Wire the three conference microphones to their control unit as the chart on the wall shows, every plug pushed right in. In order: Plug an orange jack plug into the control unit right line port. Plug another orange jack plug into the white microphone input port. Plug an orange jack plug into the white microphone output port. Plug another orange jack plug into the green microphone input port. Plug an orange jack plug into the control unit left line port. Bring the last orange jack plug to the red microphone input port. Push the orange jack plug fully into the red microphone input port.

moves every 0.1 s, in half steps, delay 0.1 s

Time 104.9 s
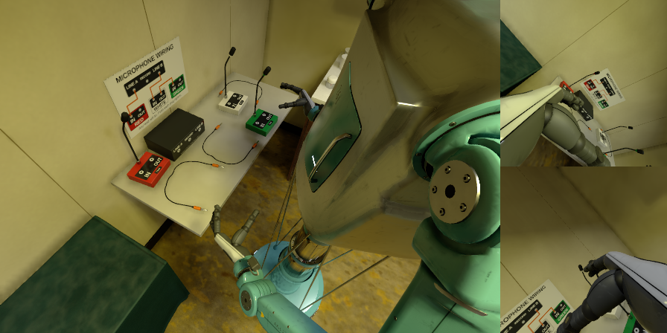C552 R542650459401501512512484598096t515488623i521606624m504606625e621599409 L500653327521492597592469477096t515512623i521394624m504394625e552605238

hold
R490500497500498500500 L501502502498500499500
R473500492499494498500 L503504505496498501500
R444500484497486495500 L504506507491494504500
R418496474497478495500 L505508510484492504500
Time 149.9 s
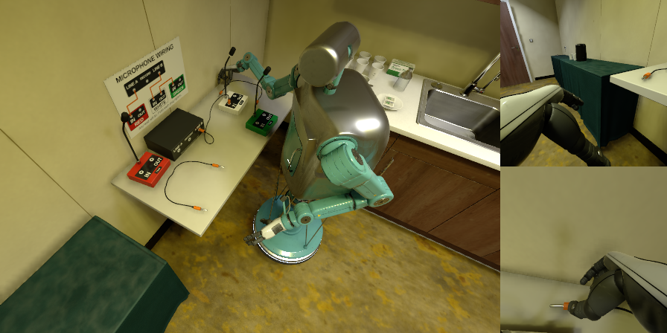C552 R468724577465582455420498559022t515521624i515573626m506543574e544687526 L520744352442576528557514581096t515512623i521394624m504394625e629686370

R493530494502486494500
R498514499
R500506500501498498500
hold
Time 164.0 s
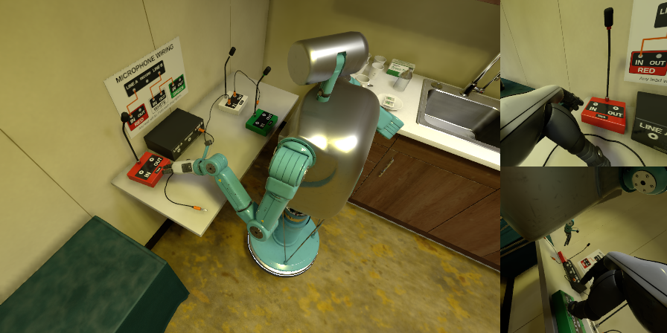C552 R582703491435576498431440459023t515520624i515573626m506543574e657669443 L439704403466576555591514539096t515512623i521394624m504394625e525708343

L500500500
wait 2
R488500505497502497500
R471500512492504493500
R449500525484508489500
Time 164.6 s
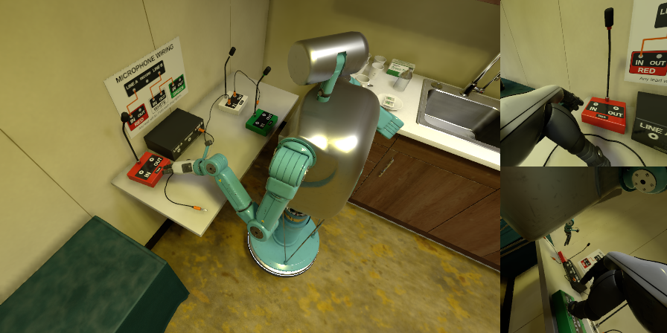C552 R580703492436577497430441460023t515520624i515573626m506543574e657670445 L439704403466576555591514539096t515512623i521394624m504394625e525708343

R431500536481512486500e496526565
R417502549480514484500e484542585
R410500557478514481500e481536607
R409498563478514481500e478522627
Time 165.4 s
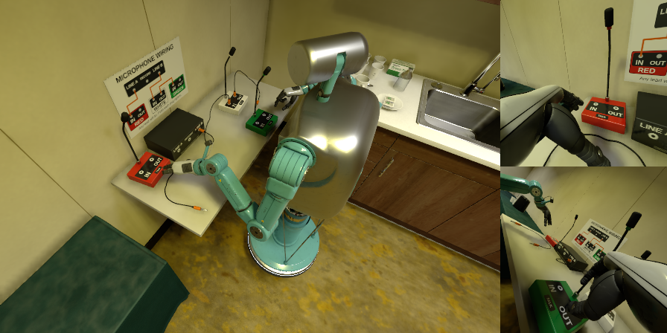C552 R547704513455587481412453490023t515520624i515573626m506543574e647677491 L439704403466576555591514539096t515512623i521394624m504394625e525708343

R423512580478512481500
R430518584478512481500
R438526590481514480500
R452534594481514480500
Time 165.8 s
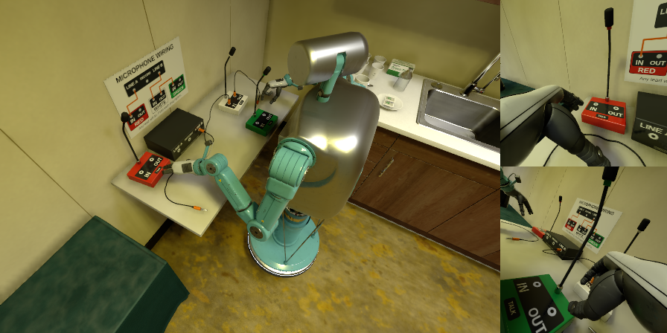C552 R532707529466589470406466504023t515520624i515573626m506543574e631672513 L439704403465576554591514539096t515512623i521394624m504394625e525708343

R463542598481514480500
R476550597479514479500
R486556592480514477500
R494558569481514478500
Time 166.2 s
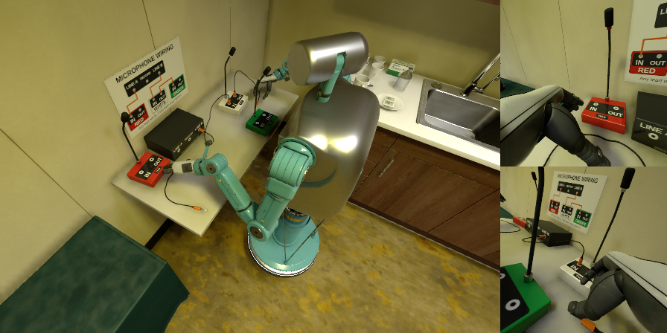C552 R525717548477588459403482517023t515520624i515573626m506543574e612673522 L439704403465576554591514539096t515512623i521394624m504394625e525708343

R501556548483514478500
R501544525486510483500
R500530508491506489500
R500516500496504493500
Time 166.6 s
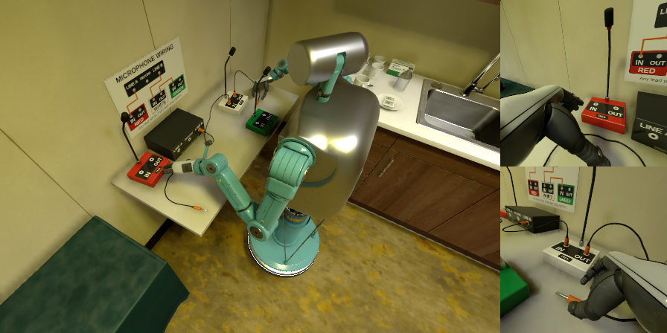C552 R525727556485585450403498526023t515520624i515573626m506543574e601674524 L439704403466576555591514539096t515512623i521394624m504394625e525708343

R500504500
R500500500500500500500
hold
hold
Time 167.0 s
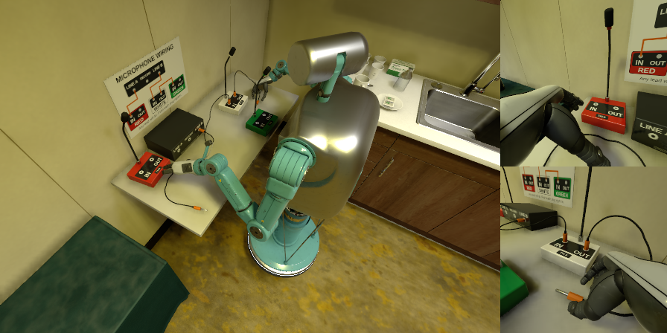C552 R525728556486585449404500527023t515520624i515573626m506543574e601675524 L439704403466576555591514539096t515512623i521394624m504394625e525708343

R500514500t500505500i500494500
R500528500498498501500
R500530500i500494500
R499522502t500504500i500494500
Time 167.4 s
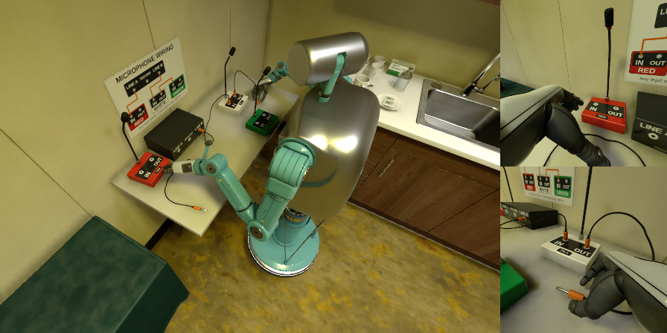C552 R525732556486584448403500526016t515524624i515569626m506543574e598676523 L439704403466576555591514539096t515512623i521394624m504394625e525708343

R500514500i500494500
Rt500504500i501493500
Rt500504500i501493500
Rt500504500i501493500
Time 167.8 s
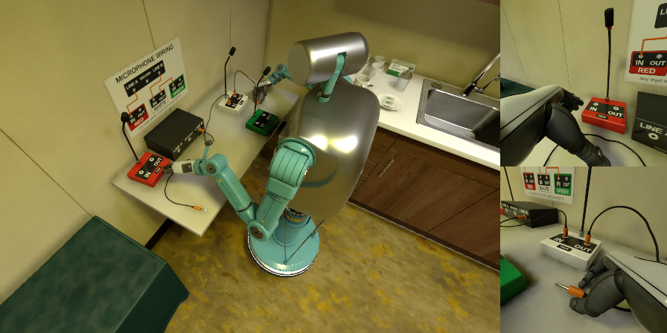C552 R525733556485584448403499526010t516527624i516562626m506543574e597677523 L439704403466576555591514539096t515512623i521394624m504394625e525708343

Rt499505500i500493500
Rt499505500i501493499
Rt499501500i500496499
Rt500508497i502490496m500500499
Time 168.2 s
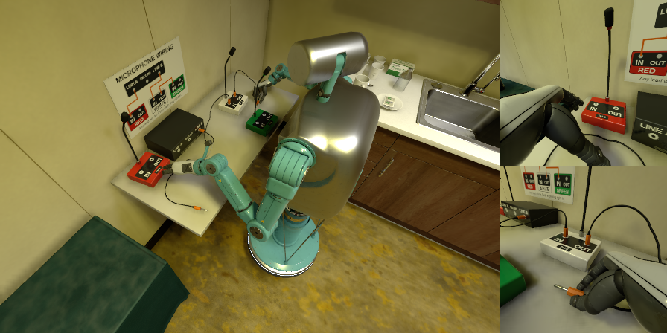C552 R525733557485584448403499526004t516531625i516557627m506543574e597677523 L439704403466576555591514539096t515512623i521394624m504394625e525708343

Rt500515495i503483493m500500497
Rt501520493i504479491
Rm500500497
R502500501502500501500t501521493i504479491m500500497
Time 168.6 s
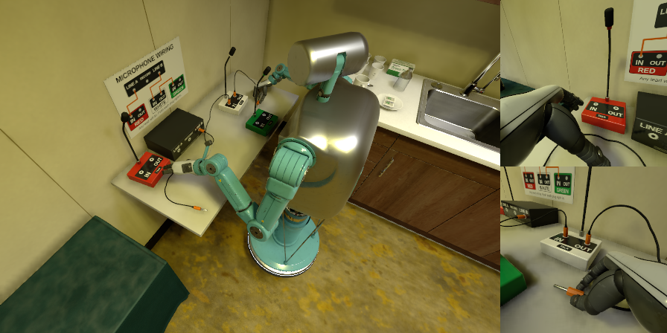C552 R525734556486584448403500526003t516531624i516555626m506543571e597677523 L439704403466576555591514539096t515512623i521394624m504394625e525708343

R502492499507498504500m500500497
R507478496514494510500m500500497
R514460489523490515500t501515495i503485494m500500497
R522452481528486517500t500510497i501490496m500500497
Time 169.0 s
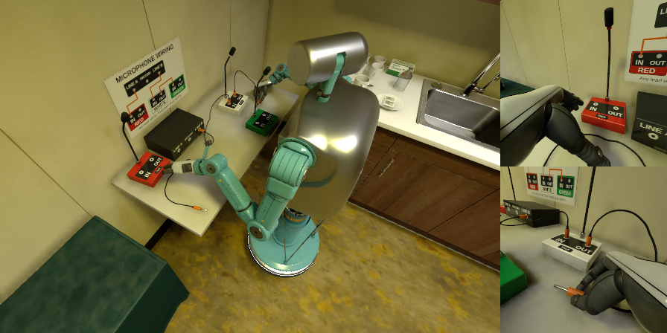C552 R526731556483587454403493523003t516531624i516555626m506543567e605676522 L439704403466576555591514539096t515512623i521394624m504394625e525708343

R531450474530486517500t500511497i501489496m500500497
R537454467530486517500t501513496i502487495e590470485
R538456461528484517500t502515495i503485494m500501498
R540462457528482517500t502517495i503482493
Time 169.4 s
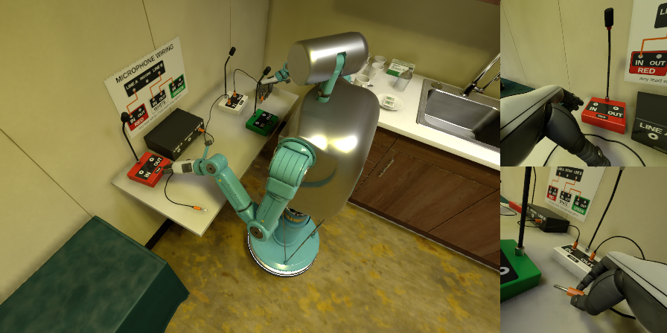C552 R532721551476593472403478510003t516531624i517555626m506544564e623670519 L439704403466576555591514539096t515512623i521394624m504394625e525708343

R540466455529482515500t502519494i503480492m500501499
R541470454527482514500t502521493i503479491
R541474452528482512500
R540478449528482512500
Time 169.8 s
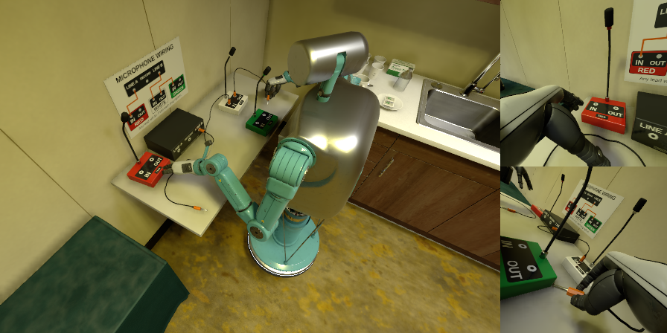C552 R540714542467594489406466492003t516531624i516555626m506545563e637670510 L439704403466576555591514539096t515512623i521394624m504394625e525708343

R537478446528480512500
R533480443528480512500
R530484440528480510500
R526486439528478510500e534506441
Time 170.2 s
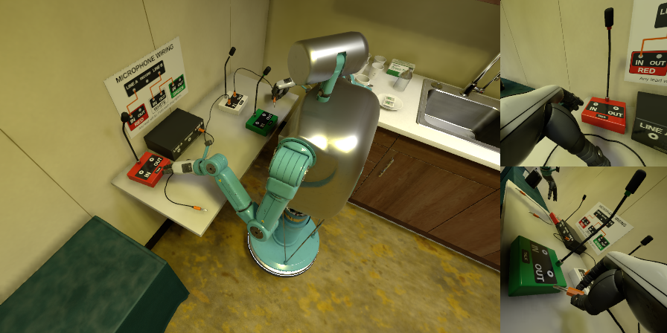C552 R548709532460591503412462471003t516532624i517555626m506545563e646674496 L439704403466576555591514539096t515512623i521394624m504394625e525708343

R520488437528478510500
R513490435526478512500
R507492433526478512500t502515496i502485494
R498494435526476510500t502510497i501490496
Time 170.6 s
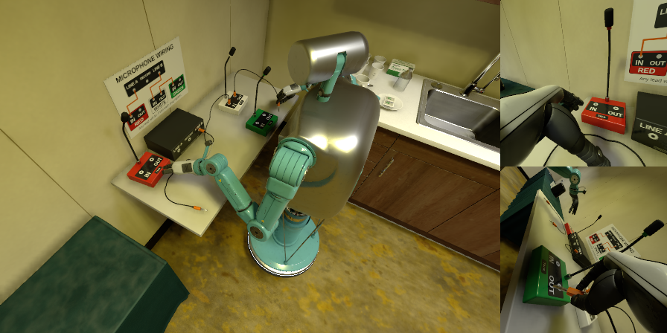C552 R552706519451586515421463451003t516531624i517555626m506545563e651676484 L439704403466576555591514539096t515512623i521394624m504394625e525708343

R489496436526476510500
R481498438526474510500t501510497
R471500444526474510500
R460502451524474509500
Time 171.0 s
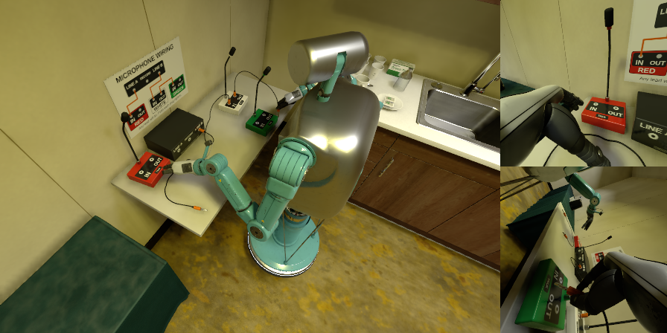C552 R548705504440577522436471429004t517531624i516555626m506545563e651678479 L439704403466576555591514539096t515512623i521394624m504394625e525708343

R452502459524474511500
R447504468524472511500
R442506477524472511500t500512497i502488496
R440510491524472511500t500514496i502486495
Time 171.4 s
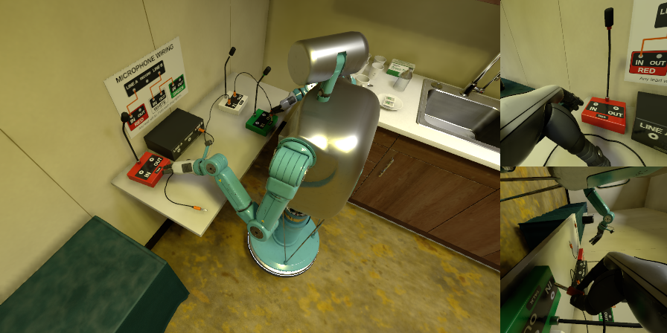C552 R538706497431569522452479415004t517531624i516555626m506545563e645682485 L439704403466576555591514539096t515512623i521394624m504394625e525708343

R441512504522470511500t501516495i503484494
R451518511522470511500t501518494i503481492
R466524515522470511500t501520493i504480491
R482524513518474509500t501518494i503482492
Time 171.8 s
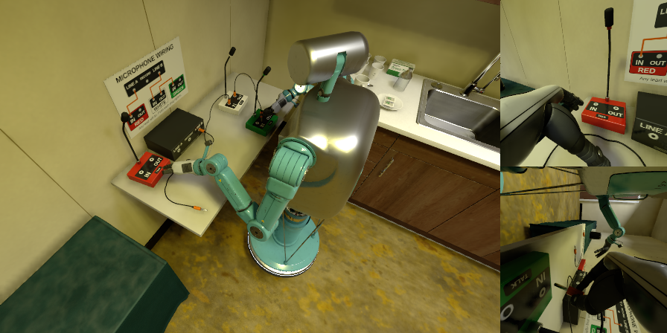C552 R526708498421559517472491404004t517531624i516555626m506545563e635686495 L439704403466576555591514539096t515512623i521394624m504394625e525708343

R493520508514480508500t500512497i502488496
R499514502509488505500t500510497i502490497
hold
hold
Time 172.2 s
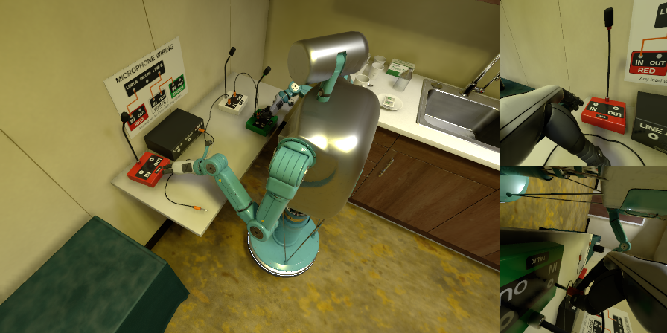C552 R524712499417554512485499401004t517531624i516556626m506545563e633686497 L439704403466576555591514539096t515512623i521394624m504394625e525708343

hold
hold
R502504501501500502500
R502508501503500505500
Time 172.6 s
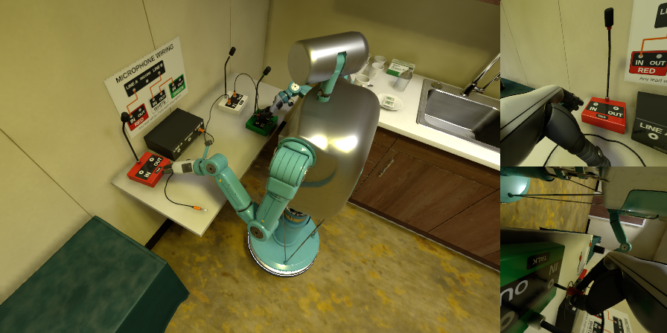C552 R525712499416554512485499401004t517531624i516556626m506545563e633686496 L439704403466576555591514539096t515512623i521394624m504394625e525708343

R500510500
R499510502
R499510502
R500510500
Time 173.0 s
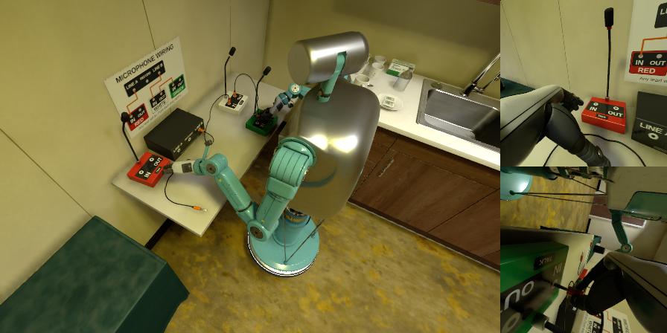C552 R525714499416552513485500401004t517531624i516556626m506545563e633687495 L439704403466576555591514539096t515512623i521394624m504394625e525708343

R500512500
R500512500
hold
hold
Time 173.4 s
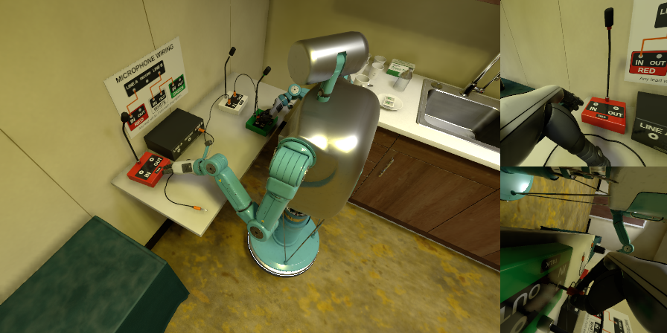C552 R525716499416552513485500401004t517531624i516556626m506545563e633688494 L439704403466576555591514539096t515512623i521394624m504394625e525708343

hold
R500504500t500513496i502485494
R500508500t500514496i502484494
R500514500
R500518500t501517494i503482492
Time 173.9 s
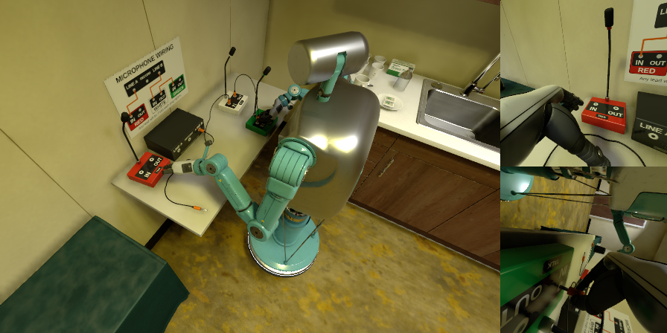C552 R525718499415552513485500401004t516531624i516556626m506545563e633688494 L439704403466576555591514539096t515512623i521394624m504394625e525708343

R500522500t502520493i504479491
R499524502t503523492i505476489
R499526502t504526490i506473487
R500528500t505529488i506471485
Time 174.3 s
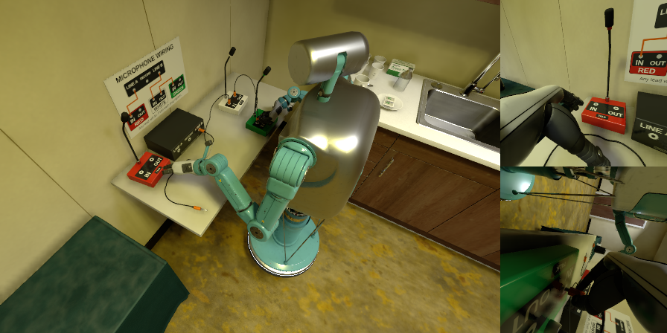C552 R525721499415551513485500401003t515532624i516555626m506545563e632690492 L439704403465576555591514539096t515512623i521394624m504394625e525708343

R500526500t505530487i506470484
R502524501
R500524500t504529488i506469484
R500524500
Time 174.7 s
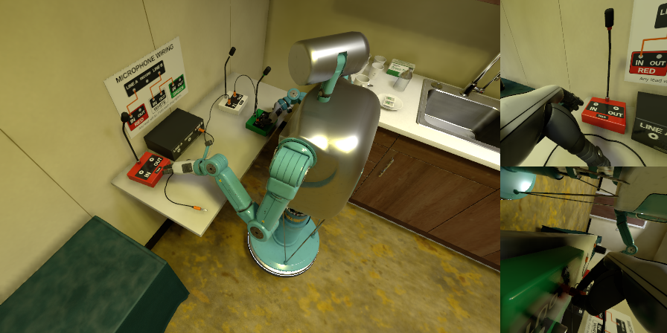C552 R525723499415551513485499401002t512533623i516555626m506545563e632690491 L439704403465576555591514539096t515512623i521394624m504394625e525708343

hold
hold
hold
R498512499t504515495i503483493
R498508499t501500500i500499500
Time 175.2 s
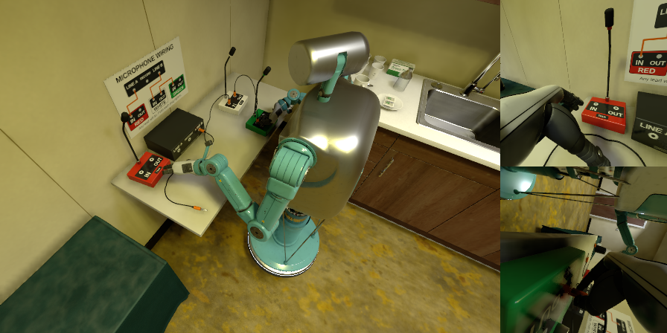C552 R525723499415551513484499401003t511533623i516556626m506545563e632690491 L439704403466576555591514539096t515512623i521394624m504394625e525708343

R498504499t500499500i500501500
R498500501t501499500i500502500
R499496502t501499500i500502500
R500496500t500498500i499502500
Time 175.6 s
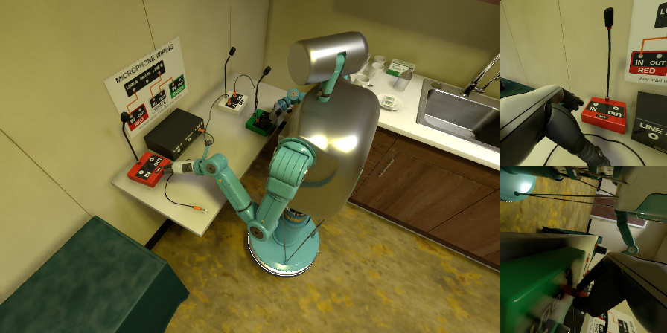C552 R525723499416552513485500401006t511530624i516558626m506545563e632690492 L439704403466576555591514539096t515512623i521394624m504394625e525708343

R502496499t501492500i499511499m500498503
R509496498t502488501i499515499m500497505
R520492497t503491500m500499507
R526488495t503496501i500506500
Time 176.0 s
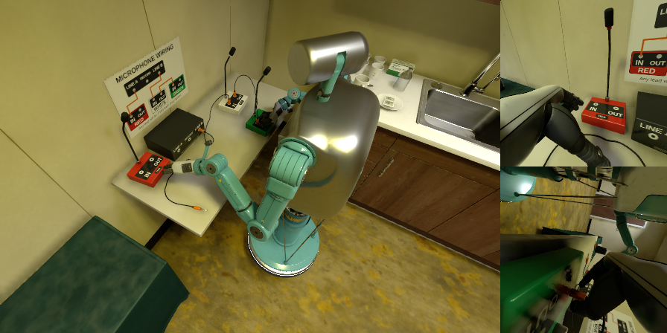C552 R527722499416552513485500401022t513520624i515572625m506542568e634689491 L439704403466576555591514539096t515512623i521394624m504394625e525708343

R531486494t502500500m500501506
R531488494t501501500
R520492495m500500502
Rm500501501e508492500
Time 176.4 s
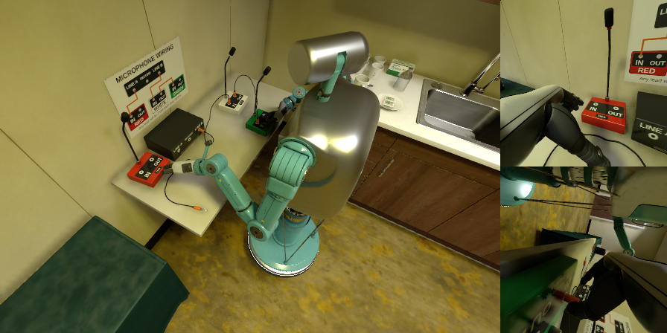C552 R532719498416552513485500401023t515520624i515573626m506543573e639686489 L439704403466576555591514539096t515512623i521394624m504394625e525708343

hold
R499502502
hold
Lm500501500
Li498500500m500515500
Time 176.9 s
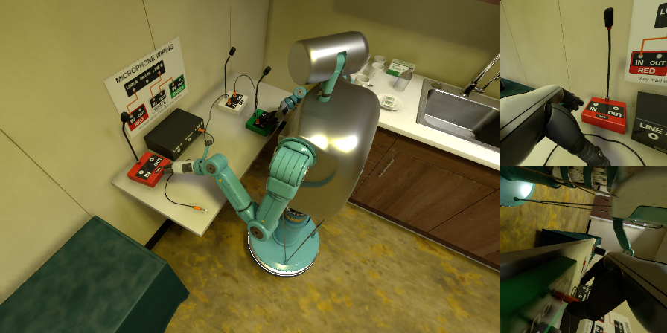C552 R532719498416552513485500401024t515520624i515573626m506544574e639686490 L439704403466576555591514539096t515512623i521394624m504394625e525708343

Li496500500m500547485
Li495500500m501555465
Lm502541454
Li498500500m502517465
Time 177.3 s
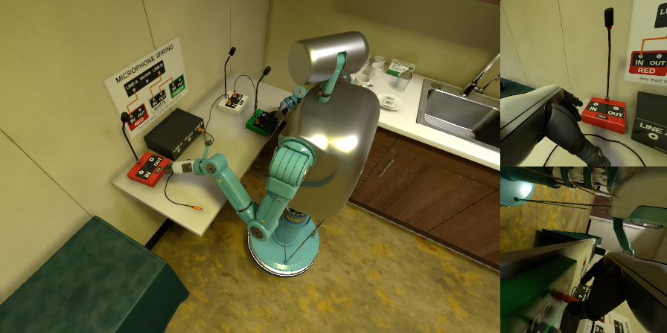C552 R532719498416552513485500401024t515520624i515573626m506544574e639686490 L439704403466576555591514539076t515512623i517395624m505447600e525708343

hold
hold
Lm500500498
R504494501 L502500501500504500500t500495501i500505501
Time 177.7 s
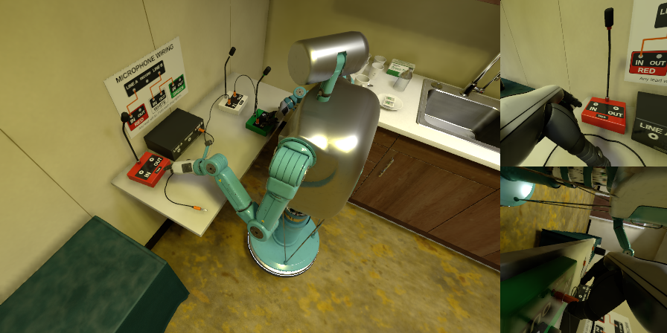C552 R532719498416552513485500401024t515520624i515573626m506544574e639686490 L439704403466576555591514539072t515512623i516395624m506457575e525708343

R512486503499500496500 L503500503500510500500t500489501i500511501
R520472510497498489500 L508500509498518499500t500488501i500512501
R529456523496496484500 L513498514496528499500t500487500i500513500
R526448545495498482500 L516498517496536499500t500488500i500513500
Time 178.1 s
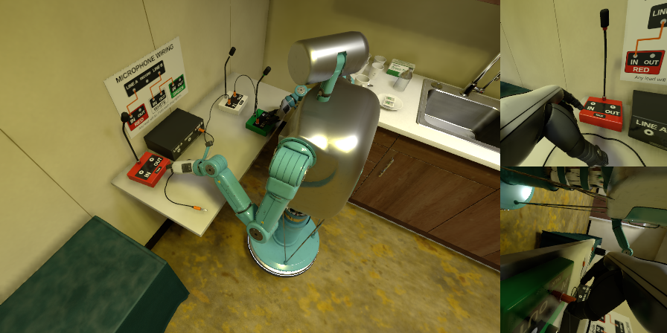C552 R536715500418557511486499401024t515520624i515573626m506544574e642681494 L440704404471577557595514530054t515501624i516407625m506456574e523707338

R516446565495498482500 L520498518496538499500t500487500i500513500
R497454580495496482500 L521500521496538499500t500487500i500513500
R479466588494496484500 L520502525498538499500t500489500i500505500
R464482587494496486500e439460586 L520504525498538499500t500497500i500505500
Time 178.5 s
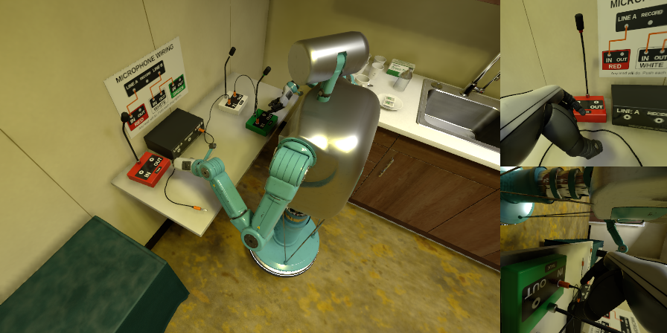C552 R538705513426567507488498401024t515520624i515573626m506544574e636673509 L445704408488579560599514503030t515485624i516423625m506456574e517703330

R453494584495496488500e431462580 L522504523496540499500t500498500
R447500580497496489500 L522504523496538499500t500498500
R445502580496498491500 L520504523498538499500i500503500
R452500573496498493500 L521506521496538499500t500499500i500501500
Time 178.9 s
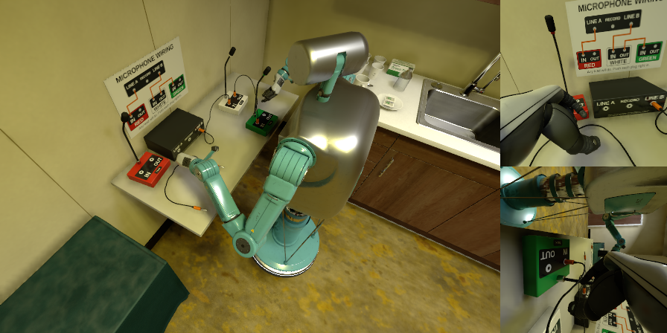C552 R528705531433574502491495401024t515520624i515573626m506544574e619667523 L450705414504580559596513475025t515481624i516426625m506456574e510698324

R461498564497496495500 L521506521496538499500t500496500i500503500
R469498549497496497500 L520508523496538499500t500499500i499500500
R480498534499498498500 L520510523498538499500
R490496520501498498500 L520510523498538499500
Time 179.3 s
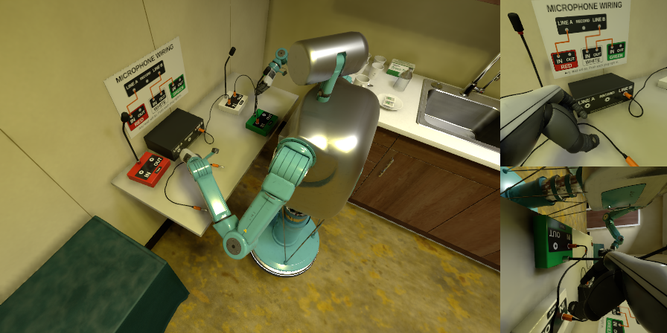C552 R520704543435576498493491401024t515520624i515573626m506544574e604669526 L455707418521582553585511449022t515479624i515428625m506456574e502693322

R495498509 L521512521496538499500i500499500
L520512523496538499500
R500500500 L520514523496538499500
L521516521496538499500
